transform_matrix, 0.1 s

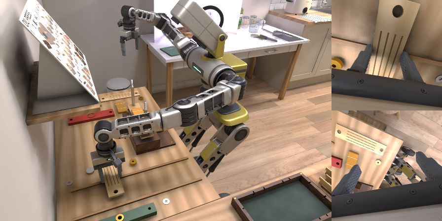R 360 -350 1055, 0 0 -100, -79 -61 0, 110. L 616 318 823, 0 6 -100, 100 4 0, 55. Base. Camera 650 957 1539, -30 -77 -56, -94 35 2
right matrix: 0.609 -0.793 -0.001 0.360 -0.793 -0.609 -0.003 -0.350 0.002 0.003 -1.000 1.055; gripper: 0.110
left matrix: -0.037 0.999 -0.001 0.616 0.997 0.037 0.063 0.318 0.063 0.001 -0.998 0.823; gripper: 0.055
base: 0.000 0.000 0.000

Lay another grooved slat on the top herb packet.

left matrix: -0.037 0.999 -0.001 0.613 0.997 0.037 0.062 0.318 0.062 0.001 -0.998 0.827; gripper: 0.046
